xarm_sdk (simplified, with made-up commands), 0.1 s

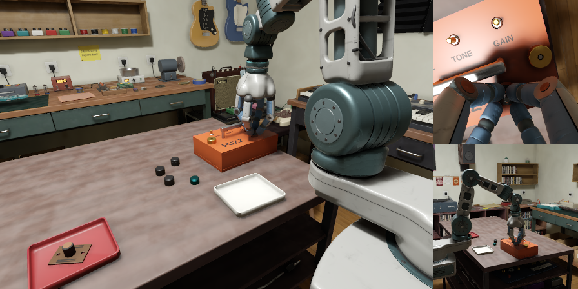R 549 -63 970, 6 0 -100, -90 -44 -5, 16, tips 0 -15 158, 15 0 157, 0 21 161, -19 0 160. Base. Camera 29 404 1222, 77 -50 -41, -55 -83 -3
arm.set_servo_cartesian([548.9, -62.9, 970.1, -177.2, -1.5, -63.9])
arm.set_gripper_position(86)
arm.move_thumb(0.0, -14.7, 157.9)
arm.move_index(14.5, 0.0, 157.5)
arm.move_middle(0.0, 20.6, 160.6)
arm.move_ring(-19.2, 0.0, 160.0)
base.move(0.0, 0.0, 0.0)

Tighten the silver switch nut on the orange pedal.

arm.set_servo_cartesian([549.0, -63.4, 968.1, -178.2, -2.5, -35.0])
arm.set_gripper_position(62)
arm.move_thumb(0.0, -14.8, 157.9)
arm.move_index(14.1, 0.0, 157.3)
arm.move_middle(0.0, 15.9, 158.5)
arm.move_ring(-14.8, 0.0, 158.3)
base.move(-0.1, 0.0, 0.0)
